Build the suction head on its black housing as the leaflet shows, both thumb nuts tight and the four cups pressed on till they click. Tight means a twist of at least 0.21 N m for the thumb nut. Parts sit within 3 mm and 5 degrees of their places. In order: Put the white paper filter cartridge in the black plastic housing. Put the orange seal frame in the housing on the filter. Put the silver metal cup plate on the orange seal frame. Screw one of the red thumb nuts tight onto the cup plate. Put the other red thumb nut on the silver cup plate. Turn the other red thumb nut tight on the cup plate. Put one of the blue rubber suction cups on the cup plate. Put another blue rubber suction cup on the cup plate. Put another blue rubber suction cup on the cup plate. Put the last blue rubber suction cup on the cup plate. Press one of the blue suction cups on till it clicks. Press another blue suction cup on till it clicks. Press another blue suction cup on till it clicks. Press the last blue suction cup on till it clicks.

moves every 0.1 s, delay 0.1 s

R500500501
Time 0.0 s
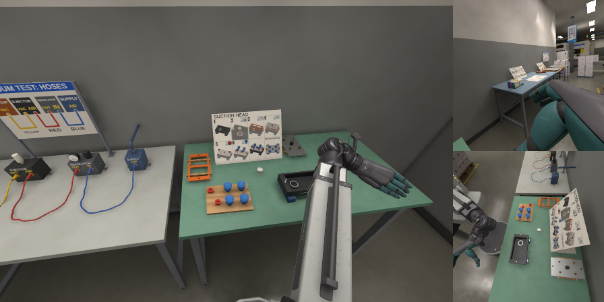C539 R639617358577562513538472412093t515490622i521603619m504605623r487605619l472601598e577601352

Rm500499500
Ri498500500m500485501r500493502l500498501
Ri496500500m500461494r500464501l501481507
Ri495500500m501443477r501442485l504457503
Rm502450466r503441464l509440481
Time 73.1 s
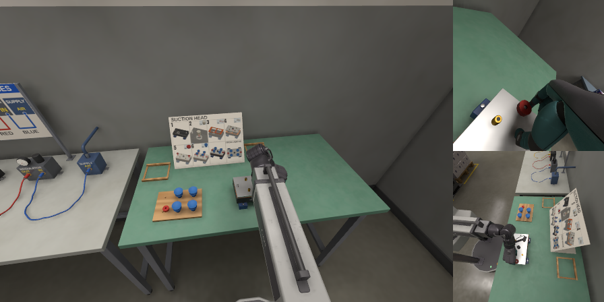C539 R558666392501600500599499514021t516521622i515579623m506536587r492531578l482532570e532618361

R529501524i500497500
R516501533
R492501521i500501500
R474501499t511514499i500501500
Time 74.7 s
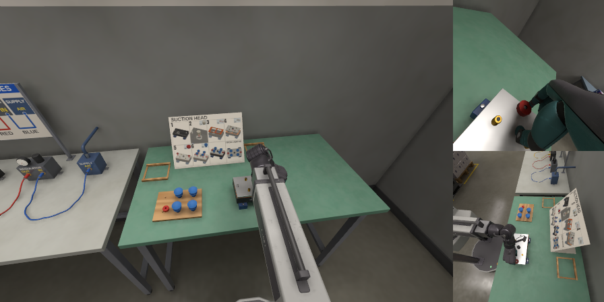C539 R558666392501600500599499514017t517525621i515579623m506536587r492531578l482532570e532618361

R529500525t498496501
R516500533t498496501i500499500
R499501517t505505500
R488501493t510513499
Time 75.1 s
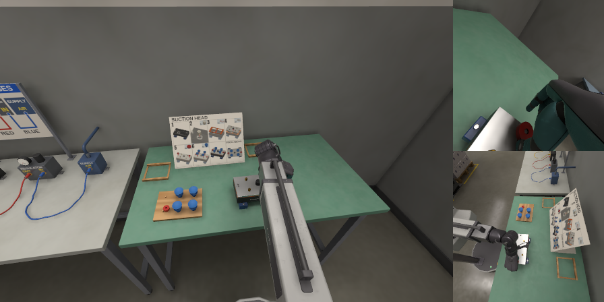C539 R566666400500600500599500514030t507509623i515573623m506536587r492531578l482532570e539618368

R488501485501498500500t506513498
R494501492500495500500t503508498
R499500499500492500500t501505499
R500500501500490500500
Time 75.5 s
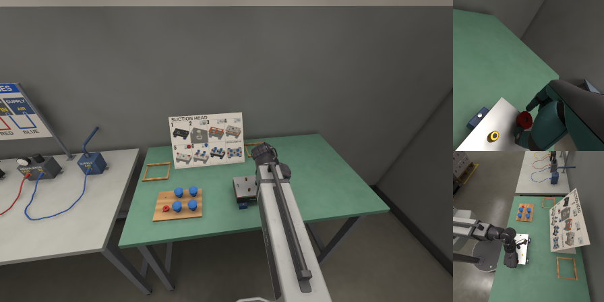C539 R562666397501600500598499518017t518523621i515573623m506537587r492531578l482532570e536618364

R500500501500488500500t498502500
R501500501500488500500
R501500500500490500500t497501500
R501500500500493500500t497501500
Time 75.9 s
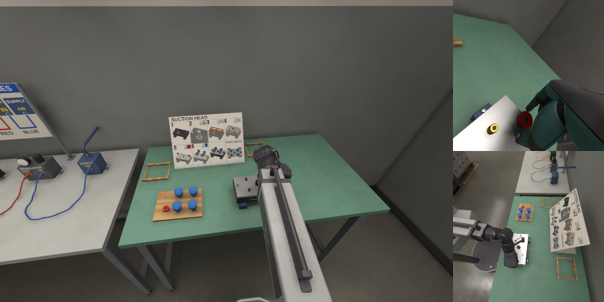C539 R562666397501600500594499534016t517523622i515573623m506537587r492531578l482532570e537618360

Rt498500500
hold
Rt500498500
hold
Rt500500501i500498500
Rt500505500i500495500
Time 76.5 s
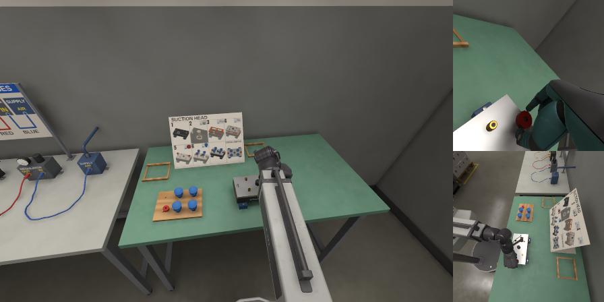C539 R562666397501600500592499538018t515522622i515573623m506537587r492531578l482532570e538618358

Rt500508500i500492499
Rt500505500
Rt500499500i500496500
Rt501503499i500501500
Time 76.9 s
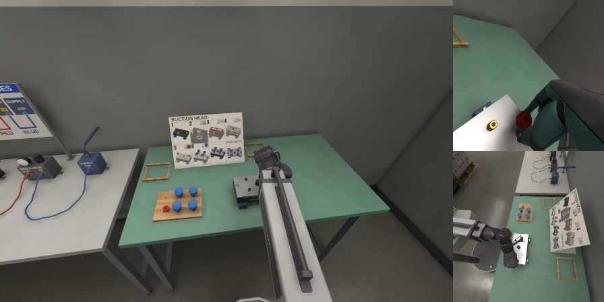C539 R562666397501600500592499538011t515525622i515566622m506537587r492531578l482532570e538618358

Rt502516495i502489498m500499497r500499497l501500498
Rt503527490i504477493m500498496r500499496l502499496
Rt504532487i505472490m500498496r500499496
R501500501500506500500m500498496r500499496l502499496
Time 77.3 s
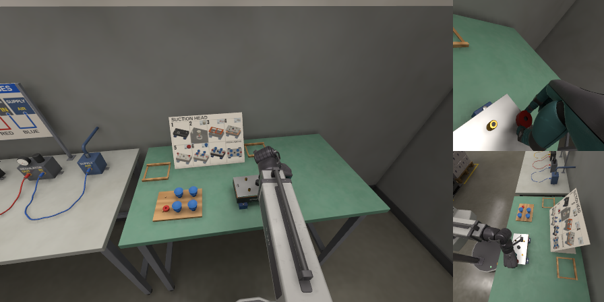C539 R562666397501600500592499538008t515527622i516564622m506535584r492530576l483531567e538618358

R500500501500514500500t504532486m500498496r500499496l501499496
R500500501500519500500m500499496r500499496l501499496
R501500500500519500500i505473490m501499496r500499496l501499496
R501500500499519500500t506531487m501499496r500499496l501500497
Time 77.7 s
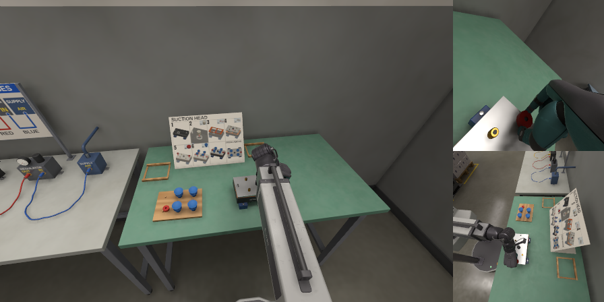C539 R562666397501600501598499519006t513527622i515564622m506533579r492529572l484530562e536618362

R501500500499520500500m500499496r500499496
R501500500500520500500m500499496r500499496l500501498
R501500500500519500500m500499496r500499496
R501500500499519500500
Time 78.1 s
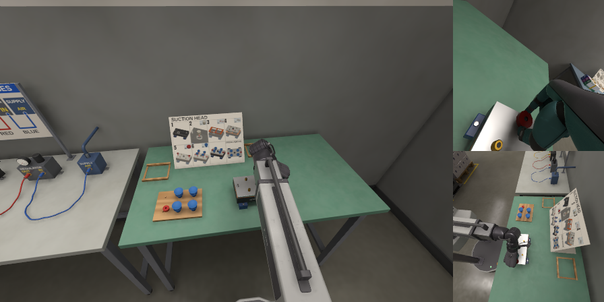C539 R562666397501600501600500491006t513527622i516564622m507532574r492528568l484530559e535618369

R501500501499520500500t507532486m500500497r500500497l500501499
R500500500499520500500
R500500500499519500500
R501500500499519500500
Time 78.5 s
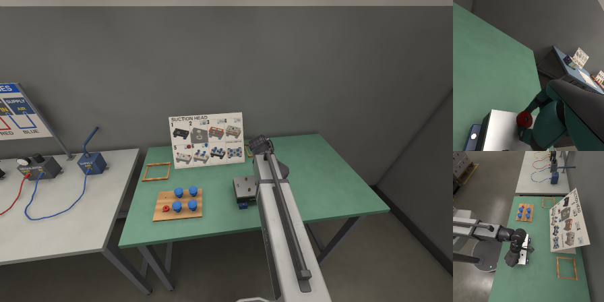C539 R562666397501600500593499463006t512528622i516564622m507532571r492528565l483531557e535618377

R501500500500519500500t509531486m500500499r500501498
R500500500500513500500
hold
hold
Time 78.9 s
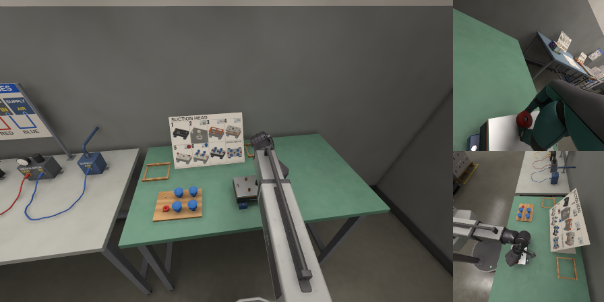C539 R562666397501600500583499444005t511528621i516564622m507532570r492529564l483531557e537618384

hold
Rt507520493i502483495
R502500501500501500500t501503499i500497499r500500499
Rt500499500i501501500r500500501
R501500501i500501500r499500500
Rt501500500i500501500r500500499
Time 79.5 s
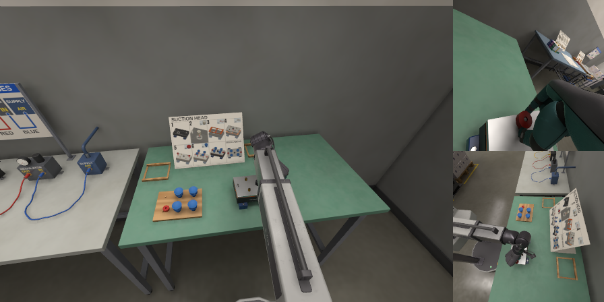C539 R562666396501600500582499443008t511525622i516565622m507532570r493529564l483531557e537618384

Ri500501500r500500499
Rt501497499i500504500
Rt503494500i500507501m500500503r499501504l499500504
Rt504495500i499507500m499502511r499501506l500500508
Rt503498500i499504500m500502508l500500510
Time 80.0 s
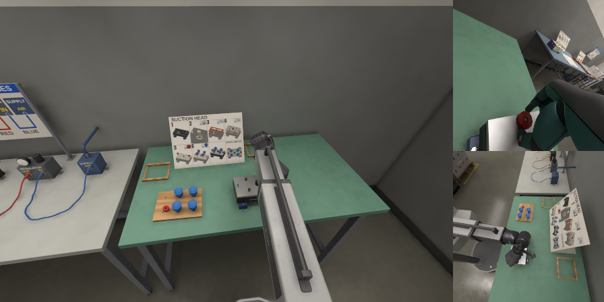C539 R562666397501600500582499443016t513521621i516572623m507532572r492529567l482531559e537618384

R500500501500498500500t502501501m500501505r500500506l500500505
R500500501500496500500m500501506r500500505
R501500501500493500500r500501503l500501502
R501500501500489500500m500501505r500502503l500501505
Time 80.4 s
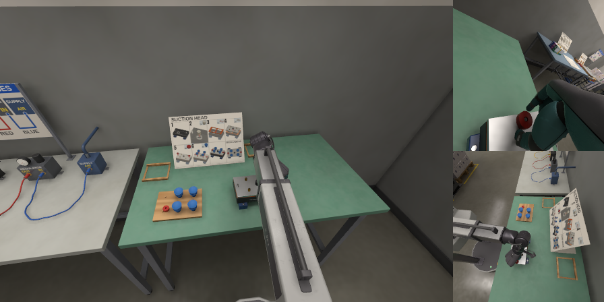C539 R562666397501600500584499446018t515521622i515574623m507534582r492529575l482531565e537618384

R501500501500486500500m500501503l500501505
R500500501500485500500m500501502l500501502
R500500501500485500500m499501502l500501502
R501500501500484500500m499502501l500500501
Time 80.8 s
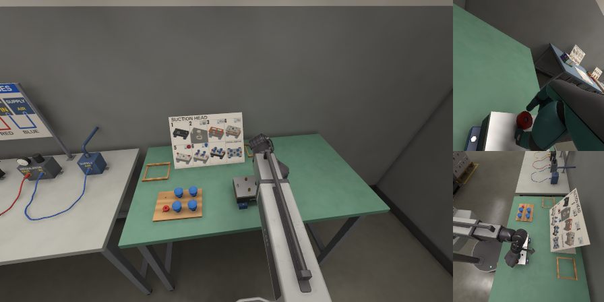C539 R562666397501600500593499465018t515521622i515574623m507535586r492531578l482532570e535618379

R501500501500484500500
R501500501500485500500
R501500501500485500500
R501500501501485501500
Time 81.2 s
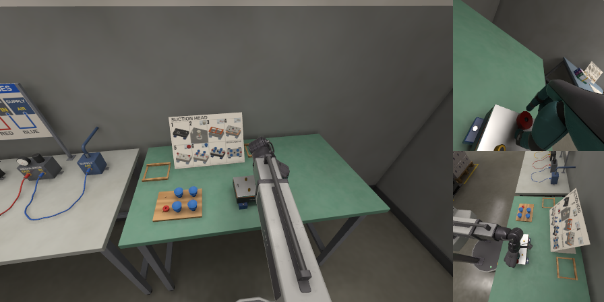C539 R562666397501600499599499487019t515521622i515574623m506537586r492531578l482532570e535618373

R501500500501485501500
R501500500500485500500
R501500501500485500500
R501500502501485500500
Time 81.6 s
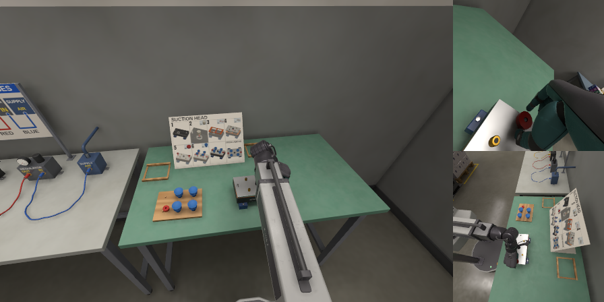C539 R562666397500600500600500510019t515521622i515574623m506537586r492531578l482532570e535618367

R501500501501485500500
R500501501500485500500
R500501501500487500500
R500500501500491500500
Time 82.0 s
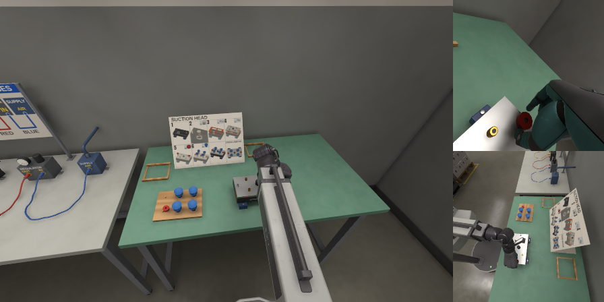C539 R562666398501600500595499531019t515521622i515574623m506537586r492531578l482532570e537618361

R501500500500494500500
hold
hold
R500500501
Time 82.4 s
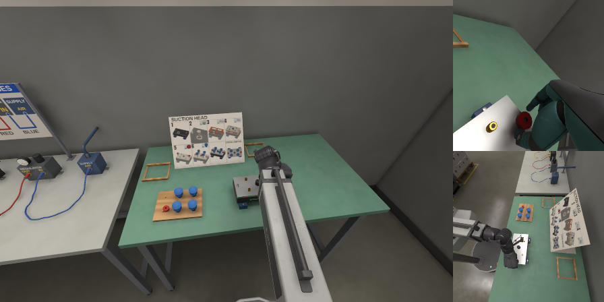C539 R563666398501600500592499538019t515521622i515574623m506537586r492531578l482532570e538618358

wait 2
Rt500502499i500501500
Rt500505499i500497500
Rt500508500i500493500
Ri500490500
Rt500501500i501494500
Rt501509497i501495499m500499499r500499498l501500499
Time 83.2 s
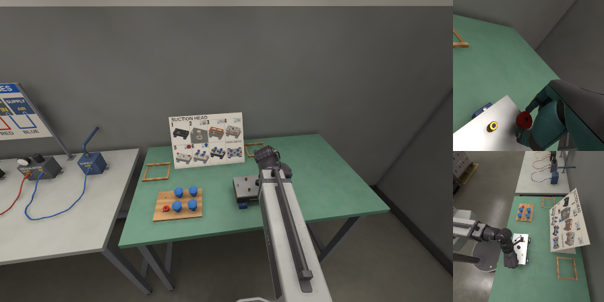C539 R562666397501600500592499538013t515525623i515568623m506537586r492531578l482532570e538618358

Rt502521493i503485496m501498496r500499496l501499497
Rt503531487i504474491l502499496
Rm500498496r500499496l502499496
R501500501500506500500t504531487i504474491m500498496r500499496l502500496
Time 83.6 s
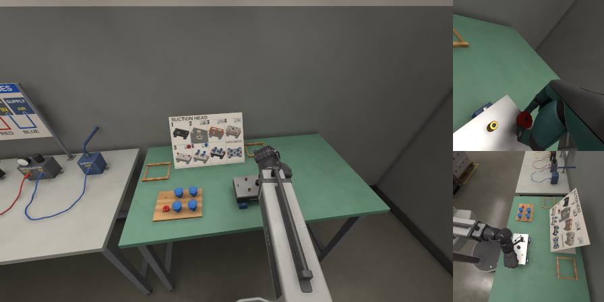C539 R562666397501600500592499538008t515526622i516564622m507535583r492531575l482531567e538618358

R502500501500514500500m500498496r500499496l501499496
R502500501500519500500m500499496r500499496l501499496
R502500500500520500500m500499496r500499496l501499496
R502500500500520500500t507531487m500499496r500499496
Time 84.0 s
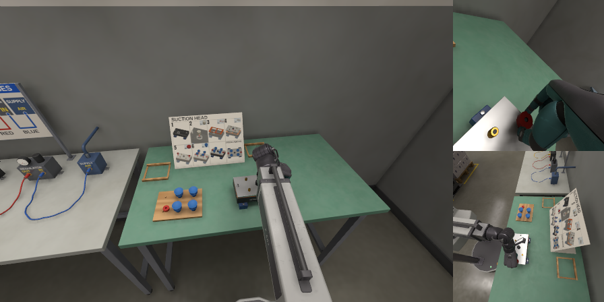C539 R562666397500600500597499523007t513527622i516564622m507533579r492529571l483530562e537618362

R502500500499520500500m500499496r500499496
R502500500499520500500m500499496r500500496l500501499
R502500500499520500500
R501500500500520500500t509532486m500500497r499500497l500501499
